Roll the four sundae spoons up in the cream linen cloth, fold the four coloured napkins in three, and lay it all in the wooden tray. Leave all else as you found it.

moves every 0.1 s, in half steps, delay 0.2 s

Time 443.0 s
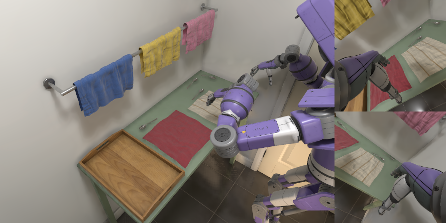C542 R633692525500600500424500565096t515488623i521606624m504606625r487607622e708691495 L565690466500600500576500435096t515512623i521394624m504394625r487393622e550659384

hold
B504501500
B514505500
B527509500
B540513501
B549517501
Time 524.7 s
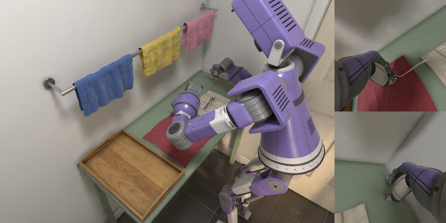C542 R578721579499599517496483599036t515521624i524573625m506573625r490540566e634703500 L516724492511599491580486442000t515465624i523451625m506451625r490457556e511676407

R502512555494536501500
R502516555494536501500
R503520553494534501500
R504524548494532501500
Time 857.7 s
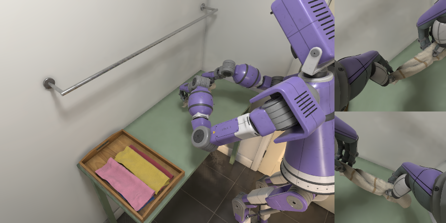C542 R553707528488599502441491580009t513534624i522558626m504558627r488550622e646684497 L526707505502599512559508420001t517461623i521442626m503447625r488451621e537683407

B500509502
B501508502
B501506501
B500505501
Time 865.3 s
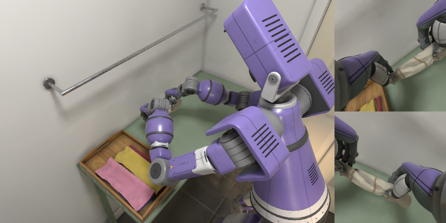C542 R500707490488599501434491575009t513534624i522558626m504558627r488550622e595684467 L475707465501599512566508425001t517461623i521442626m503447625r488451621e495683368

B501510502
B501510502
B500510502
B500509502
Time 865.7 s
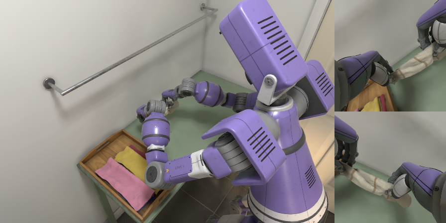C542 R496707487488599500434491575009t513534624i522558626m504558627r488550622e591684464 L471707461500599512566508426001t517461623i521442626m503447625r488451621e492683365

B500509502
B501508502
B501507502
B500505502
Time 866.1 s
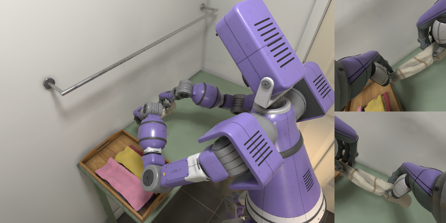C542 R493707483488599500433491574009t513534624i522558626m504558627r488550622e588684462 L468707458500599512567509426001t517461623i521442626m503447625r488451621e488683362

B500504501
hold
hold
B500501500
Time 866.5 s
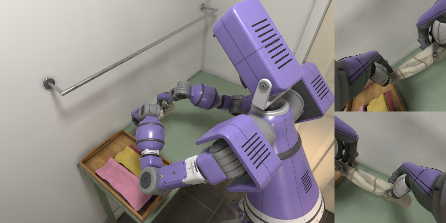C542 R490707482488599500433491574009t513534624i522558626m504558627r488550622e585684460 L466707456500599512567509426001t517461623i521442626m503447625r488451621e487683360

B500503501
B500504501
B500505501
B501507501
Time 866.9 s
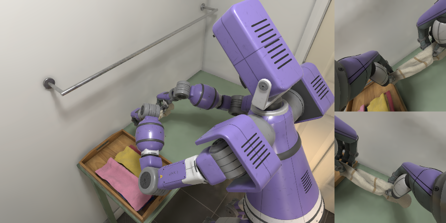C542 R490707481487599500433491574009t513534624i522558626m504558627r488550622e585684460 L465707455500599512567508426001t517461623i521442626m503447625r488451621e486683359

B501508502
B501509502
B500509502
B500510502
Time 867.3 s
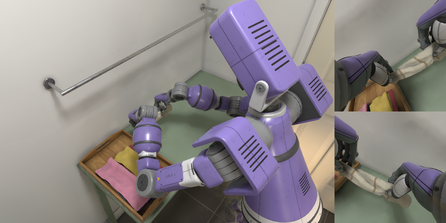C542 R487707479488599500433491573009t513534624i522558626m504558627r488550622e582684458 L462707453500599512567508427001t517461623i521442626m503447625r488451621e484683357

B501510503
B501510503
B501510502
B500510502
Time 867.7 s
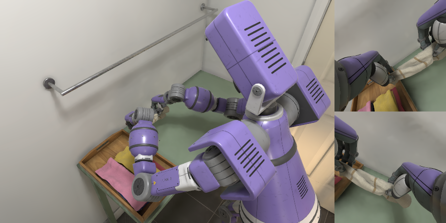C542 R483707475488599500432491573009t513534624i522558626m504558627r488550622e578684455 L458707449500599512568509427001t517461623i521442626m503447625r488451621e481683354

B500509502
B500508502
B501507501
B501505501
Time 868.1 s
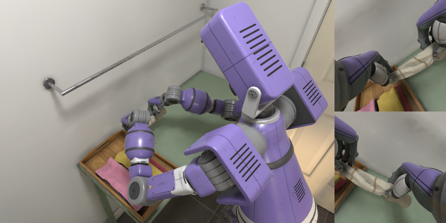C542 R479707472488599500432491573009t513534624i522558626m504558627r488550622e574684452 L455707446500599512568509428001t517461623i521442626m503447625r488451621e478683350

B500504501
hold
hold
B500501500
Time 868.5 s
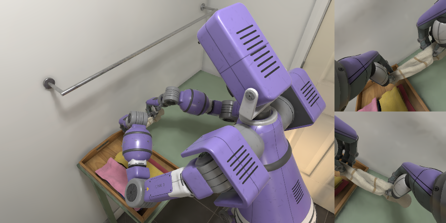C542 R477707470488599500431491572009t513534624i522558626m504558627r488550622e572684451 L453707444500599512569508428001t517461623i521442626m503447625r488451621e476683348

B501502501
B501504501
B500505501
B500507501
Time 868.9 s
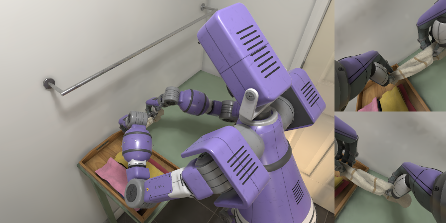C542 R476707470487599500431491572009t513534624i522558626m504558627r488550622e572684450 L452707444500599512569509428001t517461623i521442626m503447625r488451621e475683348

B500508502
B501509502
B501509502
B501510502
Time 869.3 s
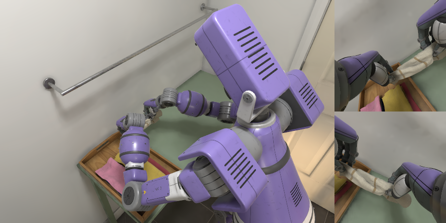C542 R473707467488599500431491572009t513534624i522558626m504558627r488550622e569684449 L450707441500599512569509428001t517461623i521442626m503447625r488451621e473683346

B500510502
B500510503
B501510503
B501510502
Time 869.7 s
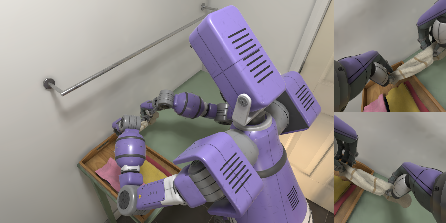C542 R469707464488599500431491571009t513534624i522558626m504558627r488550622e565684446 L446707437500599512569508429001t517461623i521442626m503447625r488451621e470683342

B501509502
B500508502
B500507502
B500506501
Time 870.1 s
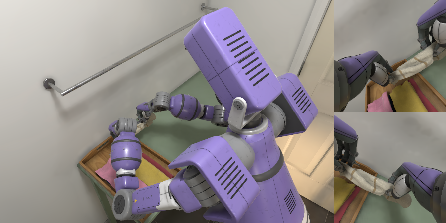C542 R465707461488599500430491571009t513534624i522558626m504558627r488550622e561684443 L442707434500599512570508429001t517461623i521442626m503447625r488451621e467683339

B501505501
hold
B500502500
hold
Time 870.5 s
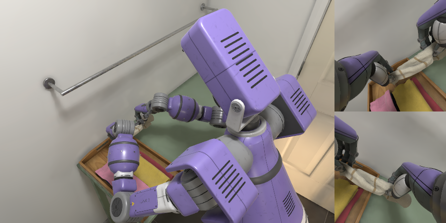C542 R463707458488599500430491571009t513534624i522558626m504558627r488550622e559684441 L440707432500599512570509429001t517461623i521442626m503447625r488451621e465683337

B500501500
B500503501
B500505501
B501506502
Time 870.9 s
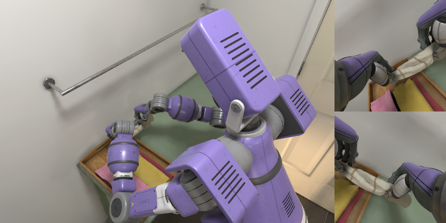C542 R463707458487599500430491571009t513534624i522558626m504558627r488550622e559684441 L440707431500599512570509429001t517461623i521442626m503447625r488451621e465683336

B501507502
B500509502
B500509502
B501510502
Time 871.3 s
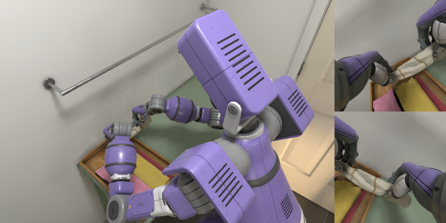C542 R460707456488599500429491570009t513534624i522558626m504558627r488550622e556684439 L437707429500599512571508430001t517461623i521442626m503447625r488451621e463683334

B501510502
B501510502
B500510502
B500510502
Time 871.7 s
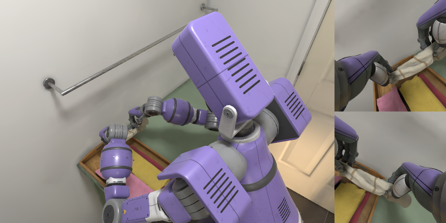C542 R456707452488599500429491570009t513534624i522558626m504558627r488550622e553684436 L433707425500599512571508430001t517461623i521442626m503447625r488451621e460683331

B501509502
B501508502
B500507502
B500506502
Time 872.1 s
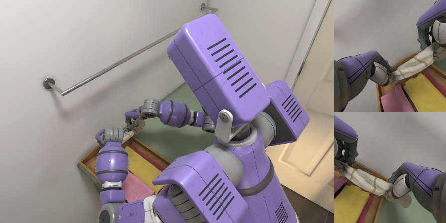C542 R453707449488599500429491569009t513534624i522558626m504558627r488550622e549684433 L430707421500599512572509431001t517461623i521442626m503447625r488451621e457683327

B500505501
B500504501
hold
B501501500
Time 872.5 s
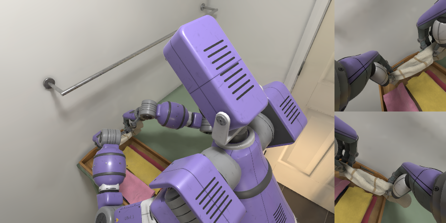C542 R450707446488599500428491569009t513534624i522558626m504558627r488550622e547684431 L428707419500599512572509431001t517461623i521442626m503447625r488451621e455683325

B501504501
B500508502
B500512503
B501514503
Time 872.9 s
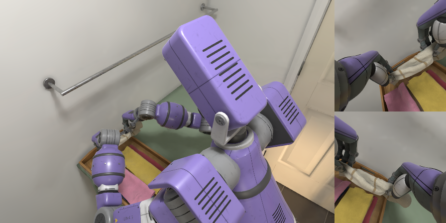C542 R449707446487599499428491569009t513534624i522558626m504558627r488550622e545684431 L427707418499599512572508431001t517461623i521442626m503447625r488451621e454683324

B501515503
B501514503
B501512503
B501508502
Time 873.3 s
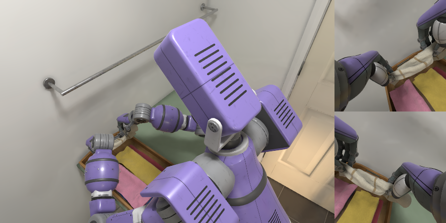C542 R444707440488599499427491568009t513534624i522558626m504558627r488550622e541684427 L421707413499599512573508432001t517461623i521442626m503447625r488451621e450683319

B500504501
hold
hold
hold
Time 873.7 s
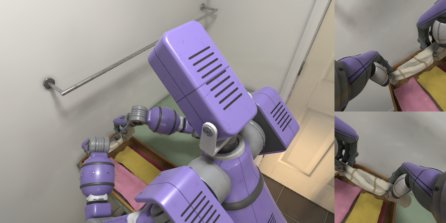C542 R441707438488599499427491568009t513534624i522558626m504558627r488550622e537684424 L418707410499599512573508432001t517461623i521442626m503447625r488451621e447683316

hold
hold
hold
hold
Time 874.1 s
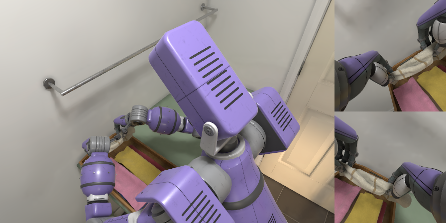C542 R441707438488599499427491568009t513534624i522558626m504558627r488550622e537684424 L419707410499599512573508432001t517461623i521442626m503447625r488451621e448683316

hold
L498502500
R498502500
R496506501 L496506501
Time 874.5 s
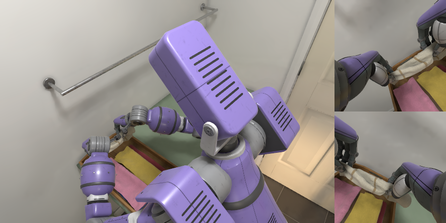C542 R441707438488599499427491568009t513534624i522558626m504558627r488550622e537684424 L419707410499599512573509432001t517461623i521442626m503447625r488451621e448683316

R494510501 L494510501
R493514504 L493514504
R493516504 L491516504500500502500
R491518504500500502500 L491518504
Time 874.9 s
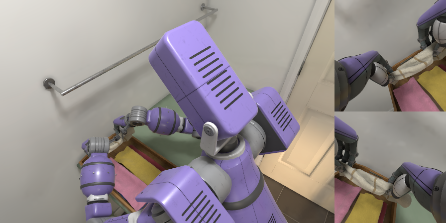C542 R440709438488599499427491568009t513534624i522558626m504558627r488550622e537684424 L418709410499599512573508432001t517461623i521442626m503447625r488451621e448683316

R491520504 L490520502502502502500
R491522504 L490522502
R491522504502502502500 L489522505
R491522504 L491522506
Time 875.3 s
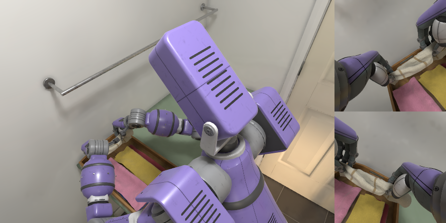C542 R438713439487599500427491568009t513534624i522558626m504558627r488550622e536685423 L416713411498599513572510432001t517461623i521442626m503447625r488451621e449684316

R493522504 L491522504500500502500
R493522504 L493522504
R493524504500500502500 L495524503502500502500
R495522503 L495522503
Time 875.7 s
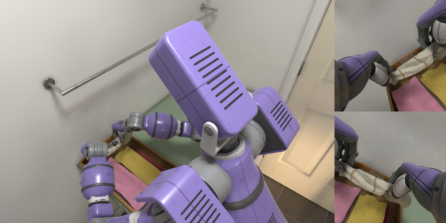C542 R436718440486599501428489568009t513534624i522558626m504558627r488550622e536685421 L413718412498599513572510432001t517461623i521442626m503447625r488451621e449685317

R495522503 L493522504
R493522506 L493522506500500502500
R492520508502500502500 L491522506
R490518508 L490518508502500502500
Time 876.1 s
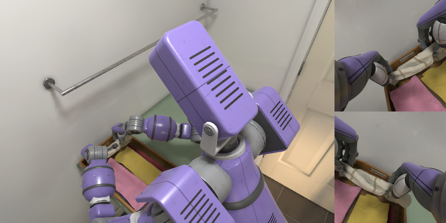C542 R435723441485599501428489568009t513534624i522558626m504558627r488550622e535686420 L412723413497599514572512432001t517461623i521442626m503447625r488451621e451686317

R488518511502500502500 L488516511503500503500
R486516511 L488516511
R488516511500500502500 L488518511
R488516511501500504500 L488518509502500502500
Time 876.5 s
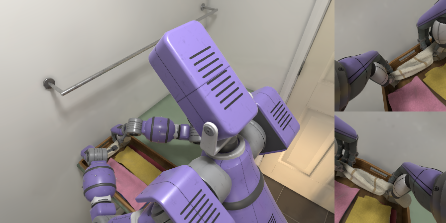C542 R432727443484599503428487568009t513534624i522558626m504558627r488550622e533686419 L410727415495599515572514432001t517461623i521442626m503447625r488451621e452686319

R490518508 L490518508503500503500
R493518506 L491518506
R495518505502500500500 L493518506
R497516503 L497516503
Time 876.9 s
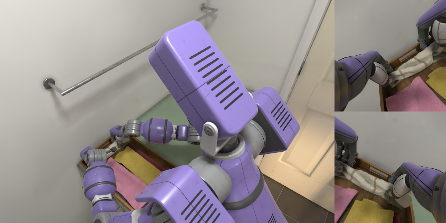C542 R430731445482598503428485568009t513534624i522558626m504558627r488550622e531685418 L407731417494599516572515432001t517461623i521442626m503447625r488451621e452686321

R498512502 L498512500
R500510500 L500510500
R500506500 L500506500
R500504500
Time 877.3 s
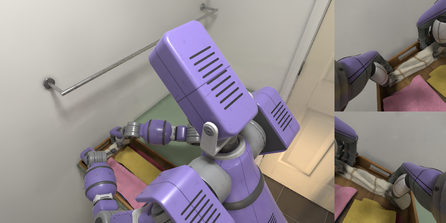C542 R429734446482598504428484568009t513534624i522558626m504558627r488551622e530685417 L406734418494598516572516432001t517461623i521442626m503447625r488451621e453687323

hold
hold
Rt503514496 Lm501503499r500499501
Rt503508498i499495498m500499498r500505500 Lt499497499i500502499m501497500r499494501
Rt502496499i500506499m500509499r500511500 Lt498509501i500492500m500488501r500489500
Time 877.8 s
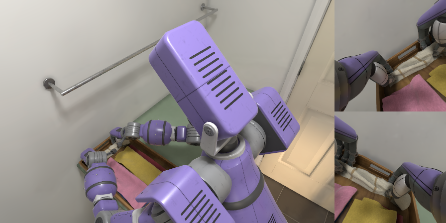C542 R429735446482598504428484568009t513534624i522558626m504558627r488551622e530685416 L406735418494598516572516432001t517461623i521442626m503447625r488451621e453687323

Rt502488500i500513499m501512499r500523501 Lt498517501i500486500m500486500r500477501
Rt501486500i500513499m501513499r500517500 Lt499517501i500487500m500487500r501483500
Rm500507500r500509499 Lm500491500
Rt500496500i500503500r500502499 Lt500504500r500497499
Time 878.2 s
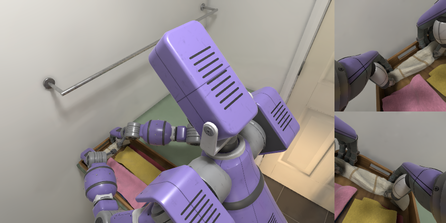C542 R429735446482598504428485568025t515527624i521567625m504568625r487568623e530685416 L406735418494598516572516432024t515472624i521432626m504435625r487433623e453687323

Rm500503500 Lt500501500
Rm500503500
Rm500504501
hold
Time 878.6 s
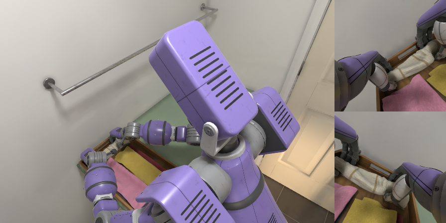C542 R429735446482598504428485568036t515521624i521573625m504570625r487572622e530685416 L406735418494598516572516432036t515479625i521428625m504428626r488427622e453687323

Rm500504501
R500500500m500504501
hold
L502502500
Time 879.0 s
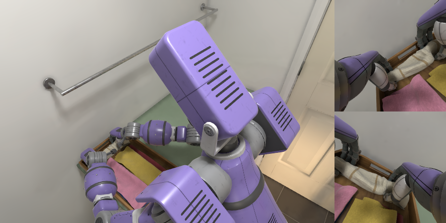C542 R429735446482598504428485568036t515521624i521573625m504571625r487572622e530685416 L406735418494598516572516432036t515479625i521428625m504428626r487427621e453687323

R500500500m500504500 L502500500
hold
R500498500m500503500
L500498500
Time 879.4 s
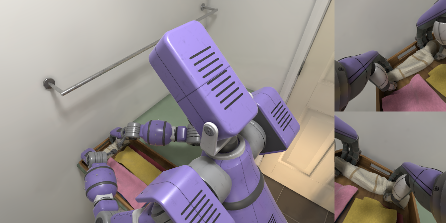C542 R429735445482598504428485568037t515521624i521573625m504573625r487572622e530685416 L407735418494598516572516432036t515479625i521428625m504428626r487427621e453687323

R500498500
R500496500m500502500 L500496498
R500494500m500501500 L500496498
R500494500 L500494500
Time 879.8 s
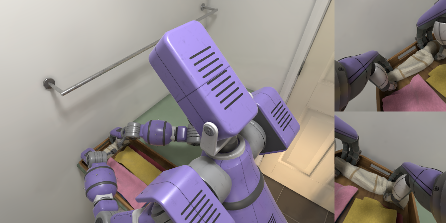C542 R429734445482598504428485568038t515521624i521573625m504574625r487572622e530685416 L407734418494598516572516432036t515479625i521428625m504428626r487427621e453687323

R500492500 L500492500
R500492500m500499500 L500490500
R500490500m500498500 L500490500
R500490502 L500490500
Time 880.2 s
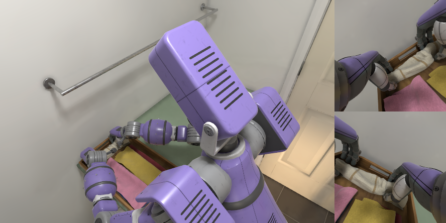C542 R429733445482598504428484568038t515521624i521573625m504574625r487572622e530685417 L407733418494598516572516432036t515479625i521428625m504428626r487427621e453687322

R500486502 L500488500
R500486500 L500486500
R500486500 L500484500
R500486500e502494510 L500484500
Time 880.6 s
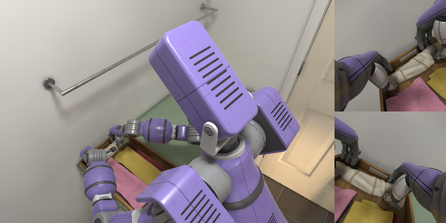C542 R429730445482598504428485568037t515521624i521573625m504573625r487572622e531685417 L407730418494598516572516432036t515479625i521428625m504428626r487427621e453686322

R500482500 L500482500
R500482500 L500482500
R500482500 L500482500
R500480500 L500482500
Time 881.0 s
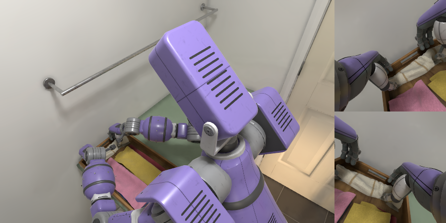C542 R430727445482598504428485568037t515521624i521573625m504573625r487572622e531684419 L407727418494598516572516432036t515479625i521428625m504428626r487427621e452686322

R500482500 L500482500
R500484500 L500484500e491492496
R500486498 L500486500
R502488500 L500488500
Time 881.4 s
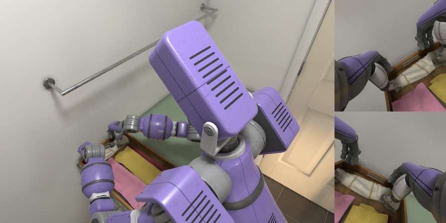C542 R430723445482598504428485568037t515521624i521573625m504573625r487572622e531683420 L407723418494598516572516432036t515479625i521428625m504428626r487427621e451685321

R502492500 L502492500
R500494500 L500494500
hold
hold
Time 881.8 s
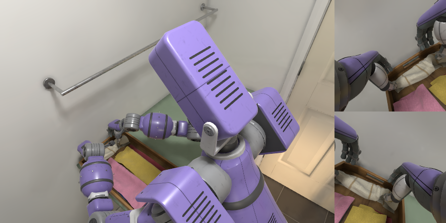C542 R430721445482598504428485568037t515521624i521573625m504573625r487572622e531683420 L407721418494598516572516432036t515479625i521428625m504428626r487427621e450684321

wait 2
R502496500t500494500i500506500m500506500r500507500 L503496497t500505500i500495500m500495500r500495500
R503488497t500489500i500511500m500512500r500512500 L505488497t500510500i500489500m500489500r500490500
R508476492t500484500i500516500m500516500r500514500 L507478494t500515500i500485500m500485500r500486500
R514466489t500483500i500517500m500517500r500517500 L512468491t500517500i500484500m500483500r500483500
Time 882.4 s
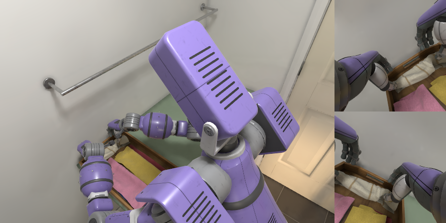C542 R430720445482598504428485568039t515520624i521574625m504574625r487574622e531683420 L407720417494598516572516432038t515480625i521427625m504427626r487426622e449684321

R519456484t500482500i500517500m500517500r500518500 L517458484t500518500i500483500m500483500r500483500
R524448480t500483499i499512500m500517500r500517499 L522450479t500517499i500484499m500483500r500483500
R528448478i499507499r500511499 L526448478t500512498i500489498m500488499r500490500
R529454475i500505499 L530452477m500493499r500493500
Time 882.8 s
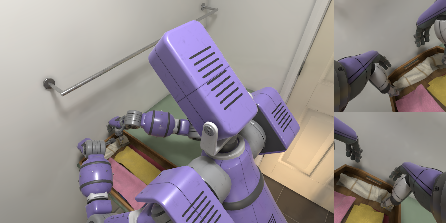C542 R432713443482598504428484568082t515498625i521596626m504595626r487596622e533683422 L410713415494598516572516432079t515500625i521406626m504406626r487406622e448683318

R531460473e517500511 L531462473i500498499
R535464474498500498500 L532466470500500498500
R540470475 L532470468497500497500
R544474476497500497500 L534470466
